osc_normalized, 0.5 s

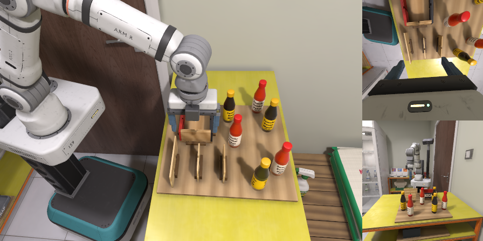R 630 23 1071, 0 -1 -100, 96 27 0, 99. Base. Camera 780 -364 1600, -28 58 -77, 93 35 -7

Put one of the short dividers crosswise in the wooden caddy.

[-0.003, 0.000, -0.528, 0.000, 0.000, 0.000, 0.34, 0.000, 0.000, 0.000]
